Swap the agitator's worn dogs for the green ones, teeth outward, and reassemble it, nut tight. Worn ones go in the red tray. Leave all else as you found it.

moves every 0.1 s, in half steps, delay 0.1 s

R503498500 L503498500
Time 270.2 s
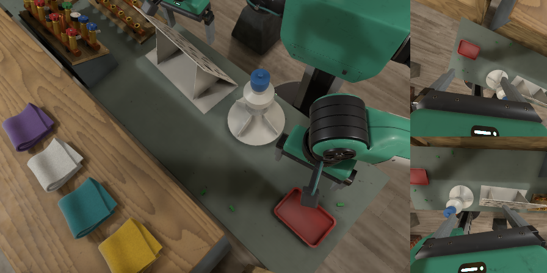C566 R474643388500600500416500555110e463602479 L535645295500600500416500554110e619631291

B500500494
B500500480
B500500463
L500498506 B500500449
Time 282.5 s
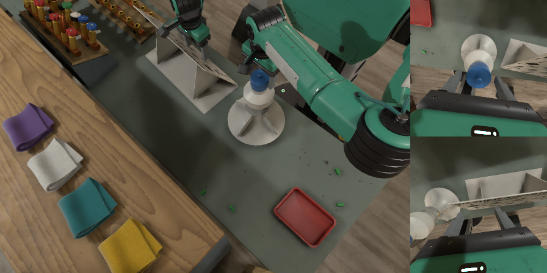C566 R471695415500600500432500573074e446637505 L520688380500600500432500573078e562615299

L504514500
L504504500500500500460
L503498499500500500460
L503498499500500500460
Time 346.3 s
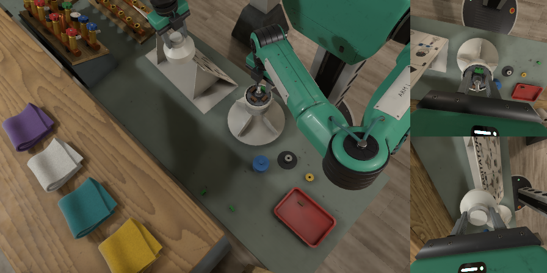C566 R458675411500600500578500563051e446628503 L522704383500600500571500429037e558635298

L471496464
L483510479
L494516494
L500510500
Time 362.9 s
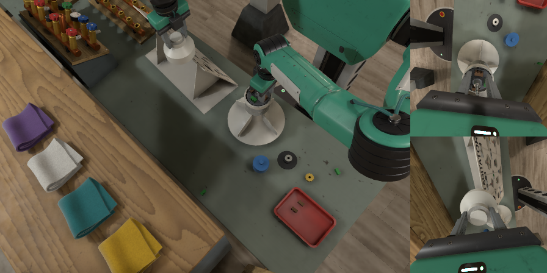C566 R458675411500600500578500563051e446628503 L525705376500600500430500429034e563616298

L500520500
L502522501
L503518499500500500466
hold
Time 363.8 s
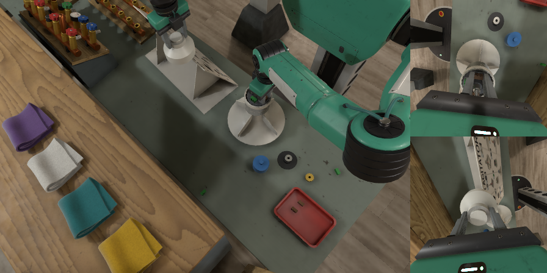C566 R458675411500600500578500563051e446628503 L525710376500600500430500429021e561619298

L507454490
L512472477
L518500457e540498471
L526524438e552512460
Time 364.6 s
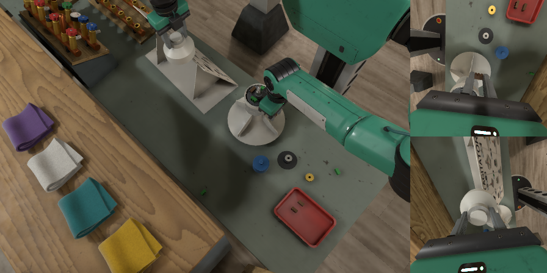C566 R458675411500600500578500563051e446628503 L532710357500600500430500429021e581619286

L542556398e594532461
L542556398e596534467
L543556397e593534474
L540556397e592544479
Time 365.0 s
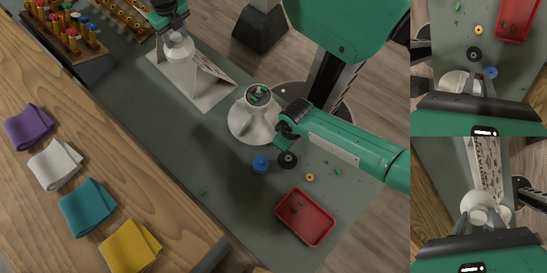C566 R458675411500600500578500563051e446628503 L540723334500600500430500429021e601626277

L540558397e595554483
L540558397e588552490
L542556398e586554496
L540554402
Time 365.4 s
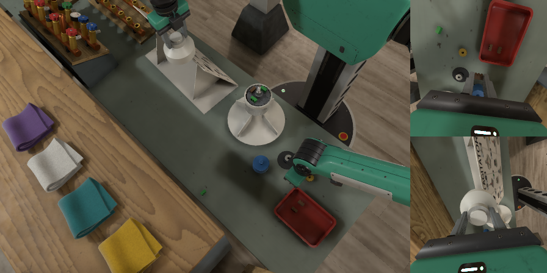C566 R458675411500600500578500563051e446628503 L548735312501600500430501429021e621637273

L536550411
L529544426
L519538453
L509530479
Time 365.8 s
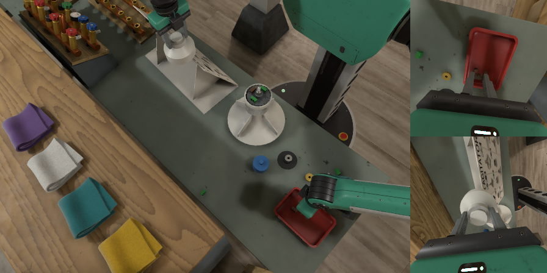C566 R458675411500600500578500563051e446628503 L555746292501600500430500429021e633644274

L503516495
hold
L502498501
hold
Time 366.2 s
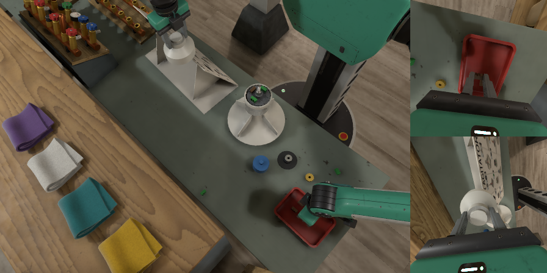C566 R458675411500600500578500563051e446628503 L556751289501600500430500429021e634646274

L502502501
L501520503
L501540503
L502540501e490532501
L502530501502500501514e499530502
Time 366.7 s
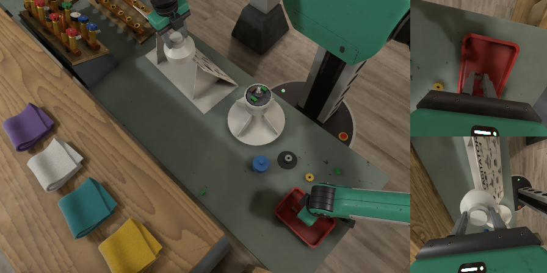C566 R458675411500600500578500563051e446628503 L556755289501600500430500429021e632648274

L502516501499500502507e499520502
L500504500499500502500
hold
L502492501
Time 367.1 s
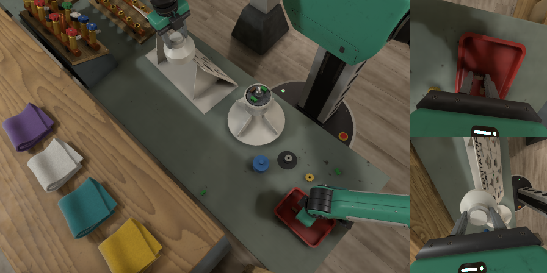C566 R458675410500600500578500563051e446628503 L556760289500600500430500429028e632652274

L502472501
L502450504500498500514
L510448514500490500500
L521460526500480500500
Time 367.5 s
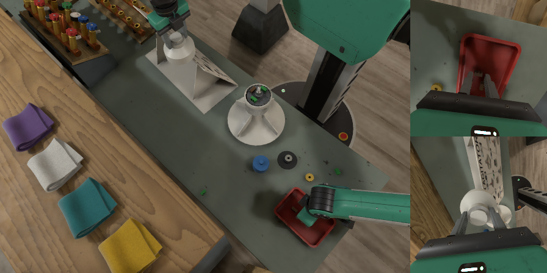C566 R458675410500600501578500563051e446628503 L557754290500600500430500428036e635650274

L542482546500462500500
L557498566500444500500
L573506583500430500500e545514512
L580508590500422500500
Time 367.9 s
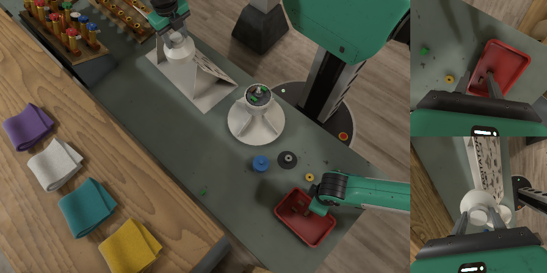C566 R458675411500600500578500563051e446628503 L564750299500600500452500412042e643649276

L579508592501422498500
L575508587501424498500
L562508573500436500500
L549508558500450500500e522514510
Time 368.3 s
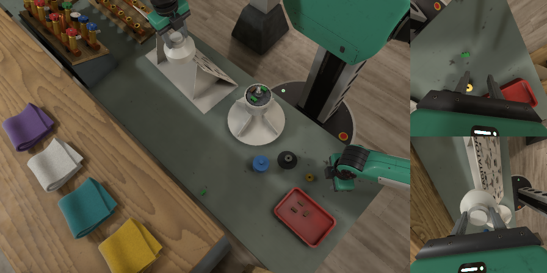C566 R458675411500600500578500563051e446628503 L581752317500600500506500400042e655654279

L530514534501470498500
L514520516501488498500
L506516506500496500500
hold
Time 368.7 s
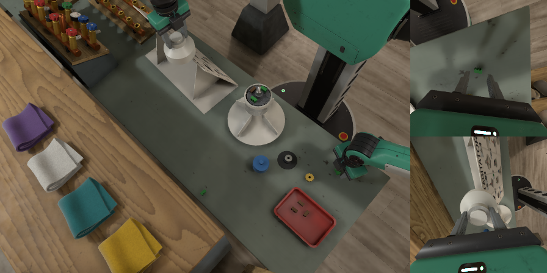C566 R458675411500600500578500563051e446628503 L588755325500600500531500405042e657657280

hold
hold
hold
hold
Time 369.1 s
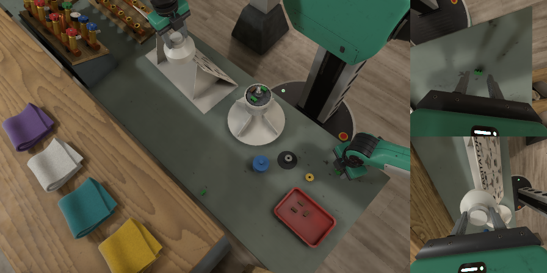C566 R458675411500600500578500563051e446628503 L588756326500600500531500405042e658657281

L499500502
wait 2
L500498500
hold
L502500501
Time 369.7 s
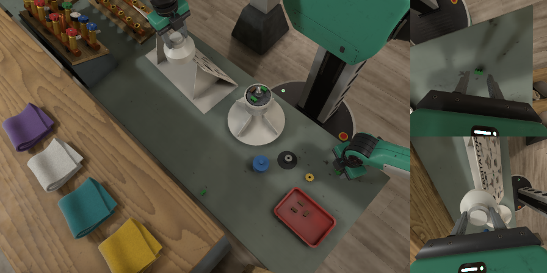C566 R458675411500600500578500563051e446628503 L588756326500600500531500405042e657658280

L503510502
L503518502
L503520502
L502518501
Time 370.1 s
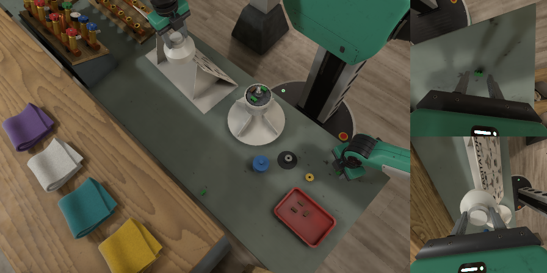C566 R458675411500600500578500563051e446628503 L588759326500600500531500405042e656659280

L502512501
hold
hold
L502498501500500500460
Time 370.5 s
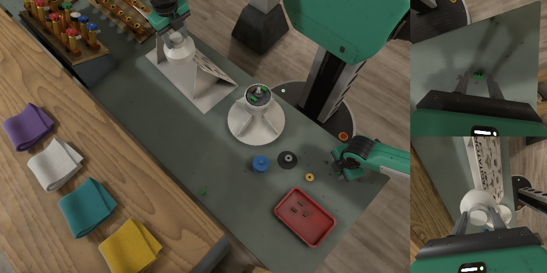C566 R458675411500600500578500563051e446628503 L588761326500600500531500405042e656660280

L502498501500500500460
L500498500500500500471
hold
hold
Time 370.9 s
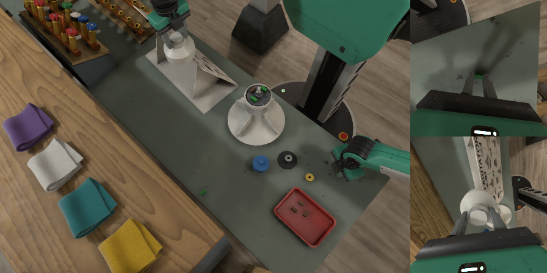C566 R458675411500600500578500563051e446628503 L588761326500600500531500405021e656660280

hold
L498478503
L490456508500504500500
L470446516500512500500
L449442527500522500500e435488479
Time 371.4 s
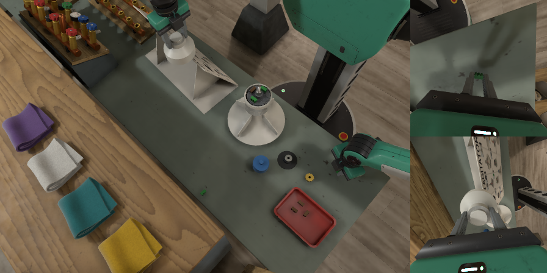C566 R458675410500600501578500563051e446628503 L587756326500600500530500405021e656658280

L429436535500532500500e403486473
L417428539500536500500e386480474
L415424543500536500500
L414424544500538500500
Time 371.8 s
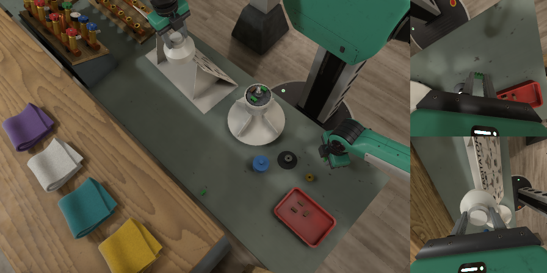C566 R458675410500600501578500563051e446628503 L573743333500600500510500400021e638655275

L415426543500538500500
L415426543500536500500e383458500
L415424543500536500500e385450509
L415424543502538501500
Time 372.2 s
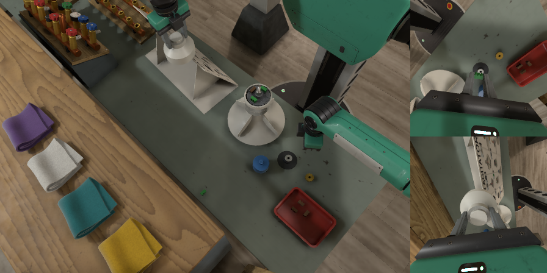C566 R458675411500600501578500563051e446628503 L554726343501600500482500402021e612648274

L416426546502538501500
L417428551500538500500
L428436568499538502500
L441448583501538503500e395470549
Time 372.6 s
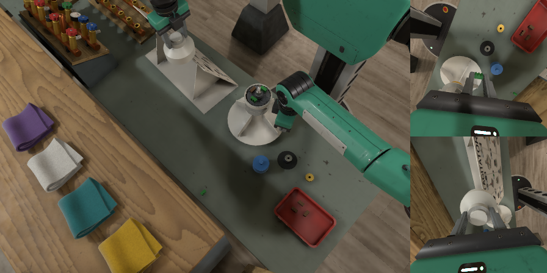C566 R458675411500600501578500563051e446628503 L536711353501600500455500411021e589638279

L458462587502534501500e407474547
L473476578502528501500
L486494558500520500500
L492510538500512500500
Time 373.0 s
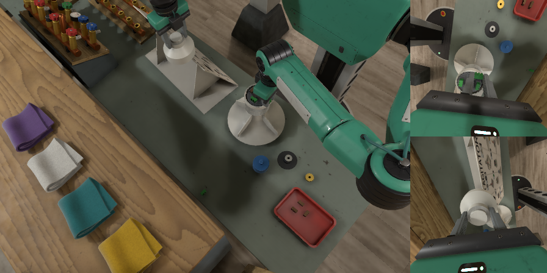C566 R458676411500600500578500563051e446628503 L526702371500600500434500425021e569633290

L497526519502506501500
L501534506
L504524500
hold
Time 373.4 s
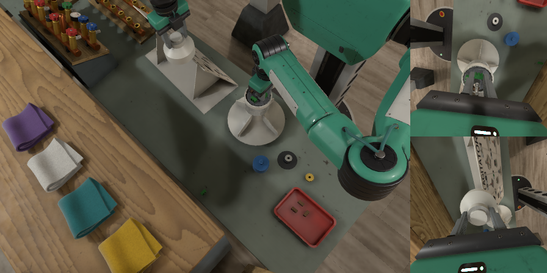C566 R458675411500600500578500563051e446628503 L524707376500600500430500429021e564636293

hold
hold
L503498499
hold
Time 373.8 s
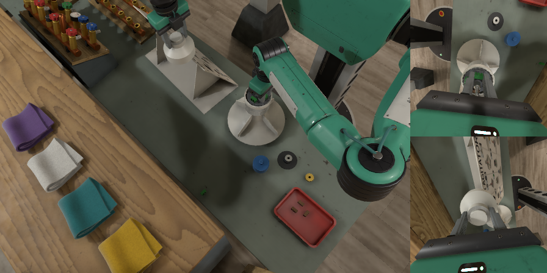C566 R458675411500600500578500563051e446628503 L524708376500600500430500429021e563637293

L504498498
hold
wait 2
L504500500
L504504500
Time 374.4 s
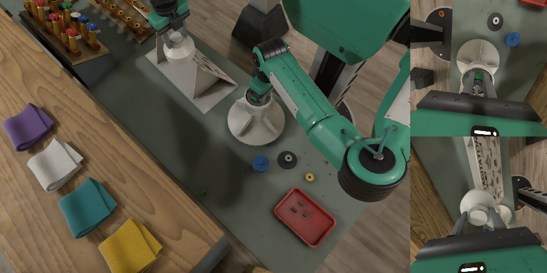C566 R458675411500600500578500563051e446628503 L525708376500600500430500429021e564637293

L503506499500498500500
L503508499
L503508499
L503496499
